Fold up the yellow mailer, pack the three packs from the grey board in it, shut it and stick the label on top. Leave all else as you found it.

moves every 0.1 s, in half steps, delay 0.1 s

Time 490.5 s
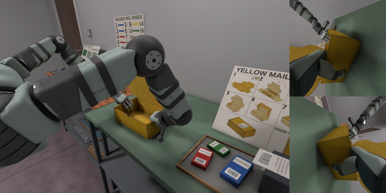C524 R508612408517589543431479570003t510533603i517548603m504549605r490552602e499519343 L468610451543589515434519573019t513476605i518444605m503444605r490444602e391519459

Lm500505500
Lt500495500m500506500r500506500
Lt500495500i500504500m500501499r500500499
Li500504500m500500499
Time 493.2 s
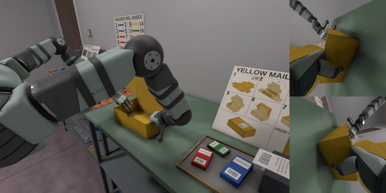C524 R508612407517589543432480570004t510532603i518548604m504550605r490552602e499519344 L469611451544588515435520573003t511466602i517451605m504450605r489448602e392521459

R503512495 L499538502
R501502494t500500499i500501499m500501499r500501500
R500492493r500501500 L499538502
R500480493t500495500i500504500m500505500r500505500
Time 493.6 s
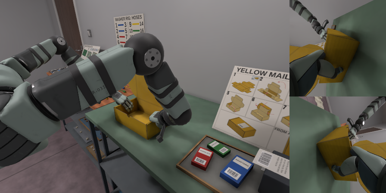C524 R508611406517589542431480570009t510531603i517551604m504552605r490554602e499517343 L469611451544589515435521573002t511466602i517451605m504450605r489448602e391520459

R498470492t501489501i500511501m500509500r500508499
R495456492498504503500t502486502i500517501m500513500r500512500 L499536502
R493446491492508509500t502486501i500517501m500512500r500512500
R493432491485514514500t501487501i500513501m500511501r500512500
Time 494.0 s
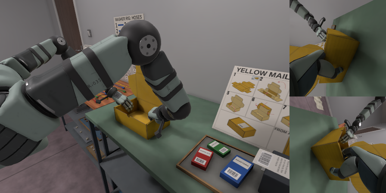C524 R506604405517589541433480571031t511520604i518564605m504563605r490564602e497512341 L469611451544589515435520573002t511466602i517451605m504450605r489448602e391520459

R494428490480518518500t501487500i500510500m500510500r500511500
R499448490485526517500t501487500i500510500m500510500r500511500
R506474490492534514500t501488500i500511500m500511500r500511500
R514488488496538511500t500491500
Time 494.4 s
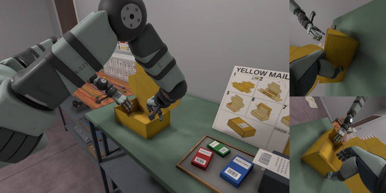C524 R505592402512595529447481583060t513504604i518579605m504575605r490578602e490499338 L469611451544588515435521573002t511466602i517451605m504450605r489448602e392520459

R518490485497538510500i500503500r500503500
R519492483498538508500i500499500
R521494480498538508500i500497500
R524496479498538508500
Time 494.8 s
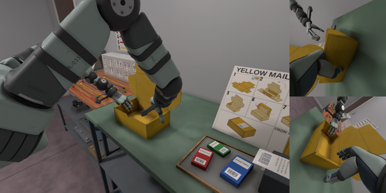C524 R509589397513596523476481595072t512497604i518583605m504582605r490583602e487493334 L469611451544589515435520573002t511466602i517451605m504450605r489448602e391520459

R525498478498538508500
R525498478498538511500
R525496478498538511500
R525496478497538510500
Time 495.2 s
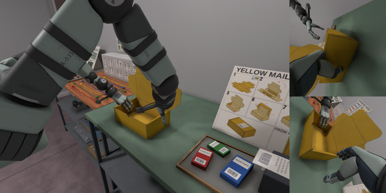C524 R513588392512598518505481598072t512497604i518581605m504582605r490583602e485489331 L469611451544589515435520573002t511466602i517451605m504450605r489448602e391520459

R524498479498538508500
R524498479499538509500
R522498478498538511500
R523498477498538511500
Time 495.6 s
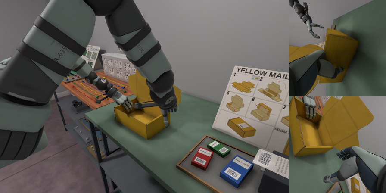C524 R518587387510599514532484593072t512497604i518581605m504582605r490583602e482486330 L469611451544589515435520573002t511466602i517451605m504450605r489448602e391520459

R525498478499538509500
R525498478499538509500
R525496478499538509500
R523498477498538511500
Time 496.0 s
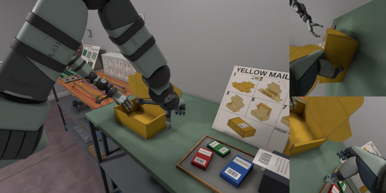C524 R522586382507599512555486583072t512497604i518581605m504582605r490583602e479484330 L469611451544588515435520573002t511466602i517451605m504450605r489448602e391521459

R524500475498538511500
R526500476498538511500
R526500476499538509500
R526500476499538509500
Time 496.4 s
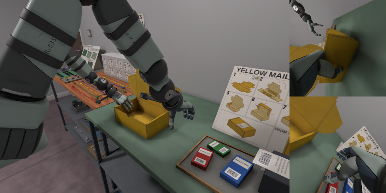C524 R526585377503600509576492565072t512497604i518581605m504582605r490583602e476483331 L469611451544588515435521573002t511466602i517451605m504450605r489448602e391521459

R527500474498538511500
R527500474499540509500
R527502474500540507500
R527502474502538504500
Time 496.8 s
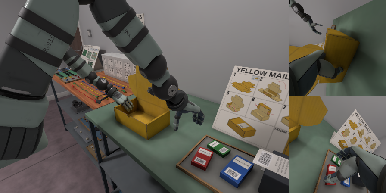C524 R531585371499600509591497541072t512497604i518581605m504582605r490583602e474482333 L469611451544588515435521573002t511466602i517451605m504450605r489448602e391521459

R527504474503538502500
R525504473504538500500
R525504473504538500500
R526504471504540500500
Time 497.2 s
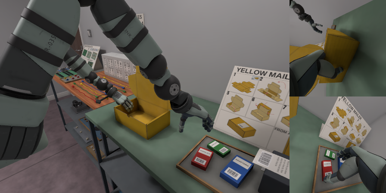C524 R536585365501599513599498511072t512497604i518581605m504582605r490583602e474483336 L469611451544588515435521573002t511466602i517451605m504450605r489448602e391521459

R526504471504540500500
R526506471504538500500
R527506470504538500500
R529506471504540500500
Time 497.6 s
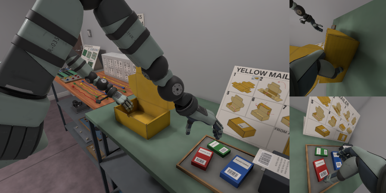C524 R541586358505599516598498483072t512497604i518581605m504582605r490583602e475484338 L469611451544588515435521573002t511466602i517451605m504450605r489448602e392521459

R531506472505540499500
R531508472504538500500
R532508470504538500500
R532510470504538498500
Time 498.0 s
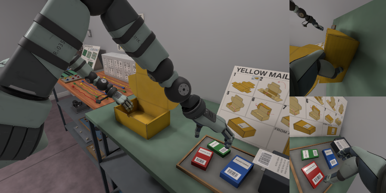C524 R547586353509598518591499459072t512497604i518581605m504582605r490583602e477486339 L469611451544588515435521573002t511466602i517451605m504450605r489448602e392521459

R532512470505540496500
R532514470505540496500
R535516469505538496500
R535520469505538496500
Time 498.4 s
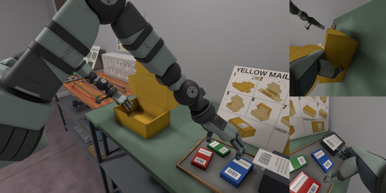C524 R553588346516597518576499435072t512497604i518581605m504582605r490583602e481490341 L469611451544588515435521573002t511466602i517451605m504450605r489448602e391520459

R533520471504536498500
R523514481503524499500
hold
hold
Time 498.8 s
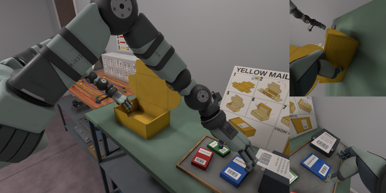C524 R559591341521596517561500420072t512497604i518581605m504582605r490583602e486496341 L469611451544589515435520573002t511466602i517451605m504450605r489448602e391520459

hold
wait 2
R504504505
R506504506
hold
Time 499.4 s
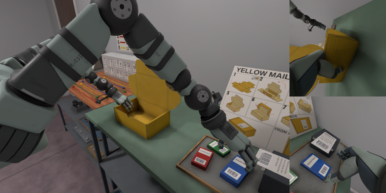C524 R559592341522596517561500421072t512497604i518581605m504582605r490583602e486496341 L469611451544588515435521573002t511466602i517451605m504450605r489448602e391520459

hold
hold
R513524510499496502500
R524546519499494502500
R525556520499494502500 Lt508464475m500514493r501507498
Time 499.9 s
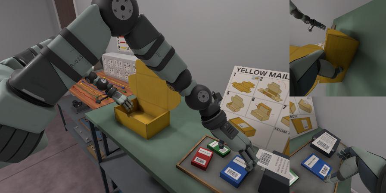C524 R559593342521596517562500421072t512497604i518581605m504582605r490583602e487497342 L469611451544588515435521573002t511466602i517451605m504450605r489448602e392521459

R519550516
R513546510
R509542505
R505528503
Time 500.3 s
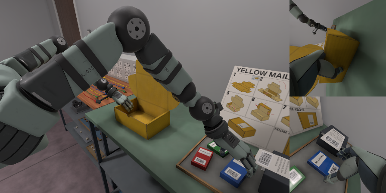C524 R563603345520597517564500423072t512497604i518581605m504582605r490583602e492506345 L469611451544589515435521573002t511466602i517451605m503450605r489448602e391520459

hold
hold
R502502501
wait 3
R502504501
hold
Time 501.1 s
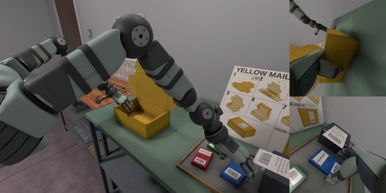C524 R563607345520596517564500423072t512497604i518581605m504582605r490583602e493509346 L469611451544589515435521573003t511466602i517451605m503450605r489448602e391520459

hold
hold
R502504501498502499500
R502508501
R501512503499502502500
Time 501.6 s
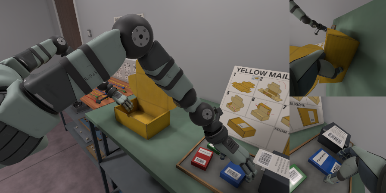C524 R563607345521596516563500423072t512497604i518581605m504582605r490583602e493509346 L469611451544589515435520573003t511466602i517451605m503450605r489448602e391520459

R501514503
R502514504500502500500
R505514503
R507514504
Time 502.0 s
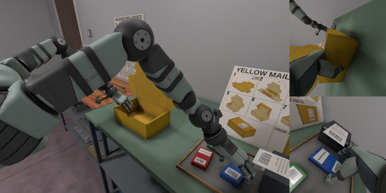C524 R563609345520597516562500422072t512497604i518581605m504582605r490583602e494511347 L469611451544589515435520573003t511466602i517451605m503450605r489448602e391520459

R505514503
R503514502
R505512503
R505512503
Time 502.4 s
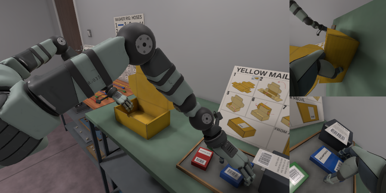C524 R564612345521597516562500422072t512497604i518581605m504582605r490583602e495513347 L469611451544589515435521573002t511466602i517451605m503450605r489448602e391520459

R504514505
R505514503
R505514503
R502502501
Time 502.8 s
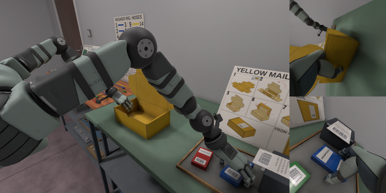C524 R564614346521597516562499421072t512497604i518581605m504581605r490582602e495515348 L469611451544589515435521573002t511466602i517451605m503450605r489448602e392520459

hold
Rm499500500
hold
hold
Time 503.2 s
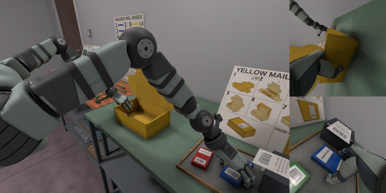C524 R564614346521597516562500422072t512497604i518581605m503582605r490582602e495515348 L469611451544589515435521573002t511466602i517451605m503450605r489448602e391520459

hold
Rt500503500i500498500m500498500r500498500
R502500501t500506500i500495500m500495500r500495500
hold
Rt500506500i500496500m500495500r500495500
Rt500506500i500495500m500495500r500495500
Rt500506500i500495500m500495500r500495500
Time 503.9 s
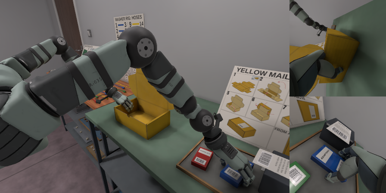C524 R564613346521597516562500422061t513503604i518577605m503577605r490577602e495515347 L469611451544589515435521573002t511466602i517451605m503450605r489448602e391520459

Rt500505500i500495500m500495500r500495500
Rt500505500i500495500m500495500r500495500
Rt500504500i500498500m500499500r500495500
R501498503t500513499i500495500m500498499r500499500
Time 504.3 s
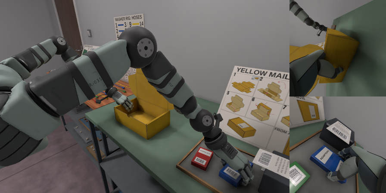C524 R564613346521597516562500422052t513507604i517572605m503572605r490572602e495515347 L469611451544589515435521573002t511466602i517451605m503450605r489448602e391520459

R492480502t501521497i500491499m500496499r500498500
R480458507500496500500t501523496i500489499m500495499
R466438522500484500500t501523496i500487499m500493499r500497500
R455430536501472503500i500486499m500492499
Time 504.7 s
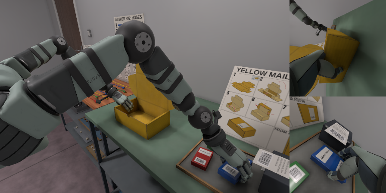C524 R562609346521596516563500422050t513510604i517571605m503572605r490572602e493510347 L469611451544589515435520573003t511466602i517451605m503450605r489448602e391520459

R452436546501464503500
R453448551499462502500
R457460553500460500500
R460466555500460500500
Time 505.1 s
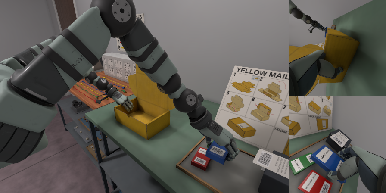C524 R551594356515597521581500442049t513510604i518571605m503571605r490571602e482493345 L469611451544589515435521573002t511466602i517451605m503450605r489448602e392521459

R461474554500462500500
R461482554499462502500
R460488555501462503500
R460494555502462501500
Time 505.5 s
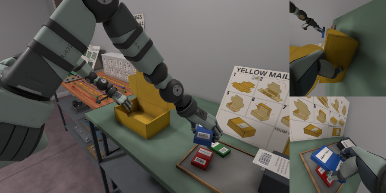C524 R542589367509597524594500467049t513510604i518571605m503571605r490571602e475488344 L469611451544589515435521573002t511466602i517451605m503450605r489448602e392521459

R461496558500460500500
R459498557500460500500t499523496r500497500
R457498561500462500500
R455502560499462502500
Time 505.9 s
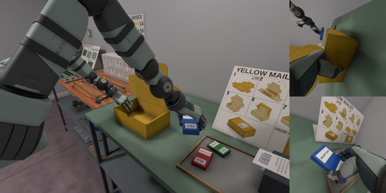C524 R533588377503597526600500491049t513510604i518571605m503571605r490571602e473486344 L469611451544589515435521573002t511466602i517451605m503450605r489448602e392521459

R456502562499460502500
R456502562502460501500
R453502563502462501500
R452504565500462500500
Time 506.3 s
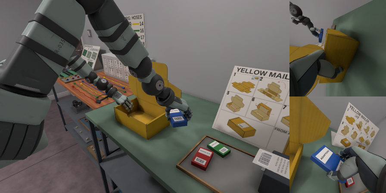C524 R523588390495597525598500519049t512510604i518571605m503571605r489572602e471485345 L469611451544589514435521573002t511466602i517451605m503450605r489448602e392521459

R451504566500462500500
R450506568500462500500
R446510571499464502500
R442512575501466503500
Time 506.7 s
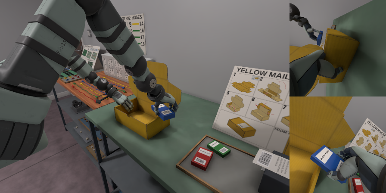C524 R512588403489597523589500545049t512510604i518571605m503571605r489572602e469486348 L469611451544589514435521573002t511466602i517451605m503450605r489448602e392521459

R437516579502472501500
R436522581500478500500
R435534578500482500500e492532544
R443542568500482500500e505538538
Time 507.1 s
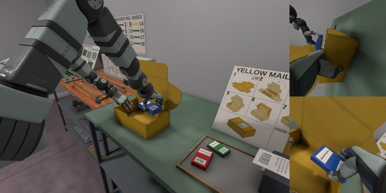C524 R498591418484597520578500562049t512510604i518571605m503571605r489572602e466490355 L469611451544589515435521573002t511466602i517451605m503450605r489448602e392521459

R466552542500486500500e527544525 L497536501
R489562519500492500500e534548520
R501578503
R504582500t501523496
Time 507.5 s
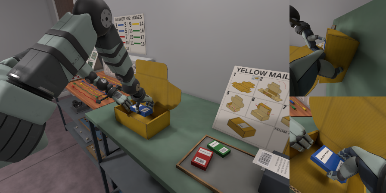C524 R489601428482597518572500570049t512510604i518571605m503571605r489572602e470499361 L469611451544588514435521573002t511466602i517451605m503450605r489448602e392521459

R503558499
hold
hold
hold
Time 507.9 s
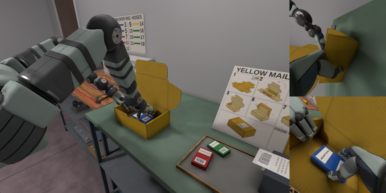C524 R490613428482597518572500570049t512510604i518571605m503571605r489572602e474507366 L469611451544589514435521573002t511466602i517451605m503450605r489448602e392520459

hold
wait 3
R502504501
R502508501
R503512499
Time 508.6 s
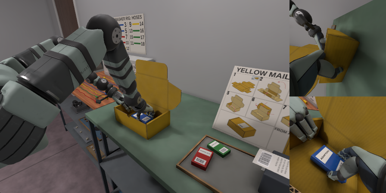C524 R489613428482597519572500570049t512510604i518571605m503571605r489572602e473507366 L469611451544588514435521573002t511466602i517451605m503450605r489448602e392520459

R503512499
R503514499
R502514501
R502500501
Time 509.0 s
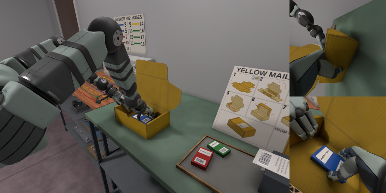C524 R489615428482597519572500570049t512509604i518571605m503571605r490571602e474508366 L469611451544588515435521573002t511466602i517451605m503450605r489448602e392520459

hold
R503502502
hold
R503502499
hold
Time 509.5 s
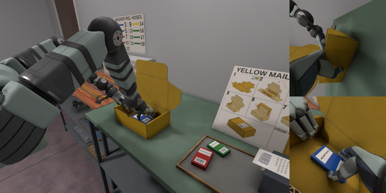C524 R489614428482597519572500570051t512508604i517571606m503572605r490572602e474508366 L469611451544589514435521573002t511466602i517451605m503450605r489448602e392520459

Rt501517498i499490500m501495500
Rt500506500i500497500m500498500r500499500
Rt500499500i501500500m499500500r500501500
Ri500501500m500501500
Ri500501500r500501500
Rt499500500i500501500m500501500r500502500
Rt500498500i500503500m500503500r500503500
Rt500492500i500507500m500507500r500506500
Rt500490500i500508500m500508500r500508500
Rt500493500i500505500m500505500r500506500
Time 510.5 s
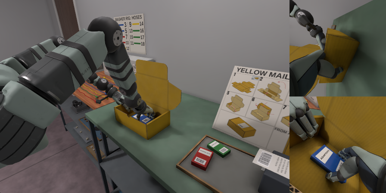C524 R489614428482597519572500570062t512503605i518578606m503577605r489577602e474508366 L469611451544589514435521573002t511466602i517451605m503450605r489448602e392520459

Rt500498500i500501500m500501500
Ri500499500
Rr500499500
R503500499
R503492499
R502464501
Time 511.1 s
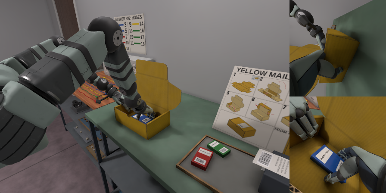C524 R489614428482597519572500570069t512498604i518580606m503580605r489581602e474508366 L469611451544589514435521573002t511466602i517451605m503450605r489448602e392520459

R502432501
R503414499500496500500
R508412495500490500500
R519428479501478498500
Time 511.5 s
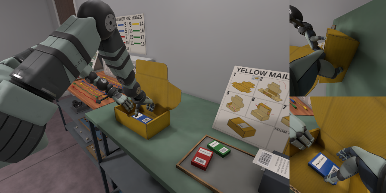C524 R490600428482597518570500571069t512498605i518580606m503580605r489581602e471499362 L469611451544588514435521573002t511466602i517451605m503450605r489448602e392520459

R535448460500468496500
R548468443500462493500
R552478436500460493500
R550488439500460496500
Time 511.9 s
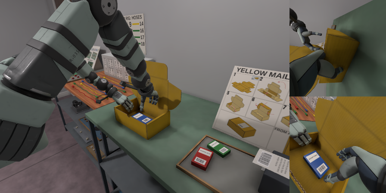C524 R497590419482597514552497585069t512498605i518580606m503580605r489581602e475491350 L469611451544589514435521573002t511466602i517451605m503450605r489448602e392521459

R547496444500462496500
R545500448499462495500
R543500447500460493500
R542500448500460493500
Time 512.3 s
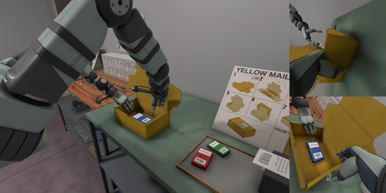C524 R506588407483598510527495596069t512498605i518580606m503580605r489581602e484492338 L469611451544589514435521573002t511466602i517451605m503450605r489448602e392521459

R543502447501462494500
R544502449500462496500
R545502448499462495500
R542500448500462493500
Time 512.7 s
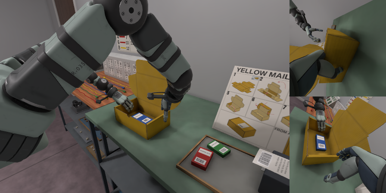C524 R516588394486599506495494600069t512498605i518580606m503580605r489581602e492497330 L469611451544589515435521573002t511466602i517451605m503450605r489448602e392521459

R542500448500462493500
R542502448499462495500
R543504447499462495500
R542508448501462494500
